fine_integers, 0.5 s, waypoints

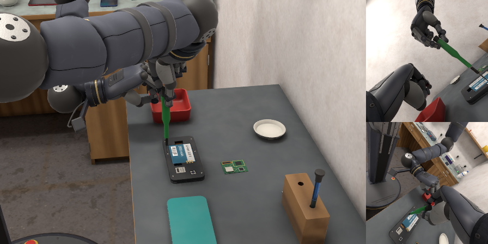R 420 -93 1025, 5 4 -100, -51 86 1, 3, tips 15 34 124, 16 59 125, 6 45 63, -10 43 56, -22 42 50. L 415 21 963, 84 25 -49, -51 3 -86, 0, tips 21 -44 80, 18 -48 125, 6 -43 74, -10 -40 67, -22 -39 60. Base. Camera 509 -868 1489, -6 83 -56, 100 7 -1
42044,-9309,102525,-8131,29740,441,262,1549,3423,12423,1571,5867,12511,640,4503,6294,-1027,4301,5587,-2207,4212,5038,41464,2086,96262,-16077,14340,-6661,0,2092,-4434,8035,1762,-4791,12461,605,-4336,7432,-1008,-3985,6659,-2232,-3868,5992,0,0,0

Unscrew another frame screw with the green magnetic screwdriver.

42004,-9200,102535,7068,29892,49,0,1766,5327,11722,1964,3935,11727,635,4512,6297,-1062,4237,5562,-2136,4118,5125,41448,2051,96254,-16081,14339,-6662,0,2097,-4401,7983,1721,-4731,12423,602,-4318,7481,-1006,-3985,6650,-2205,-3891,6005,111,-4,-1
